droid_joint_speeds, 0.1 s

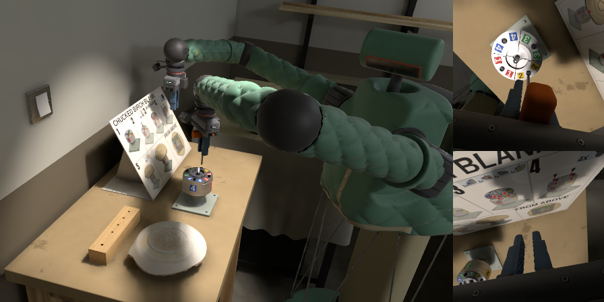R joints 107 62 -93 111 -79 98 -105, 707 -359 241, 0 0 -100, -43 -90 0, 14. L joints 114 20 -104 111 108 -77 104, 630 -97 186, 0 0 -100, 30 -95 0, 19. Torso joints 630. Camera 823 977 739, -22 -87 -45, -98 20 10

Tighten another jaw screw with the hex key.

[-0.02, 0.01, -0.01, 0.01, -0.02, -0.02, 0.00, 0.87, 0.17, -0.06, -0.21, 0.00, 0.12, 0.18, 2.03, 1.00, 0.016]
